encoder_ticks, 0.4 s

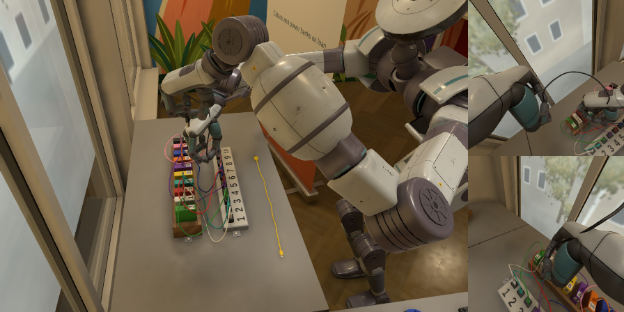R joints 105 28 -64 103 63 -68 50, 765 110 216, -9 34 -94, 90 43 7, 0, tips 24 47 134, 28 67 136, 9 56 79. L joints 122 48 -55 94 78 -87 32, 811 222 436, 1 -16 -99, -97 23 -5, 0, tips 24 -46 133, 27 -68 136, 9 -56 79. Torso joints 369. Base. Camera 811 942 880, -12 -78 -61, -99 15 0
3246,2367,1320,3215,2765,1273,2617,0,24,47,134,28,67,136,9,56,79,3435,2589,1423,3115,2935,1059,2415,0,24,-46,133,27,-68,136,9,-56,79,369,0,0,2048

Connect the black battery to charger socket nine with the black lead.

3227,2472,1350,3245,2766,1272,2639,0,28,72,119,33,44,119,9,56,79,3410,2525,1394,3097,2852,1106,2542,0,28,-69,120,32,-46,120,9,-56,79,370,0,0,2048
